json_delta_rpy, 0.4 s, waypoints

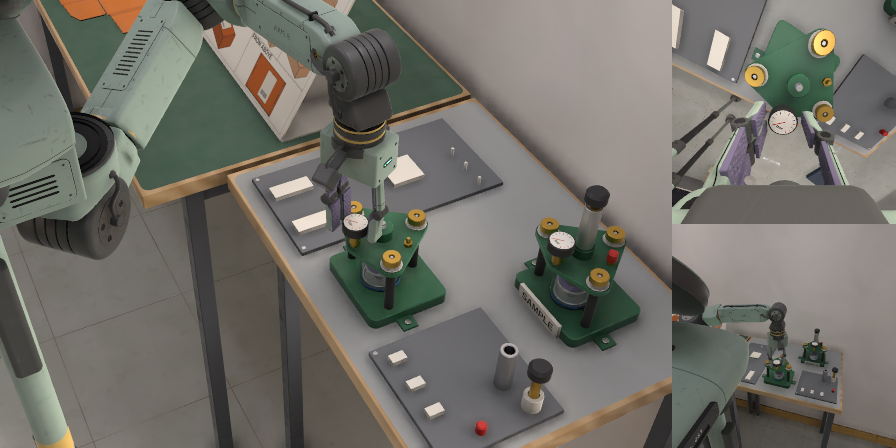R 550 -160 141, 0 0 -100, 42 -91 0, 44. Base. Camera 64 -927 1005, 37 62 -69, 86 -50 1

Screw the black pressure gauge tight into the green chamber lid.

{"arm": {"position": {"x": 0.1, "y": 0.0, "z": 0.1}, "rotation": {"roll": 0.0, "pitch": 0.0, "yaw": 30.6}, "grip": 0.25}, "base": {"forward": 0.1, "left": 0.0, "turn_left": 0.0}}
